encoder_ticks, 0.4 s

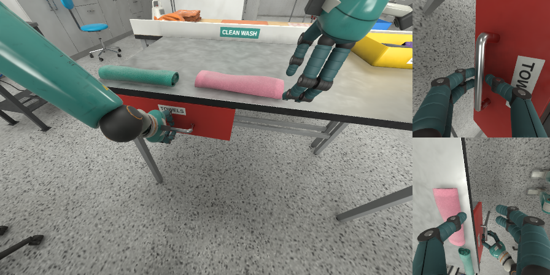R joints 117 45 -121 107 91 -40 -99, 479 -92 907, 24 10 -96, -97 0 -25, 52, tips 0 -35 145, 12 34 146, -12 34 146. L joints 76 43 -122 93 1 -51 -48, 517 216 685, 70 0 -71, 71 0 70, 14, tips 0 15 145, 12 -16 146, -12 -16 147. Torso joints 484. Base. Head 12 48. Camera 185 17 1038, 66 14 -74, 21 -98 0
3381,2564,670,3260,3078,1595,927,52,0,-35,145,12,34,146,-12,34,146,2907,2532,664,3102,2062,1467,1506,14,0,15,145,12,-16,146,-12,-16,147,484,0,0,2048,2185,2593

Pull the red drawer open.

3379,2564,670,3259,3079,1595,926,52,0,-35,145,12,34,146,-12,35,146,2906,2529,664,3097,2063,1470,1505,1,0,6,142,12,-9,144,-12,-7,144,484,0,0,2048,2184,2592
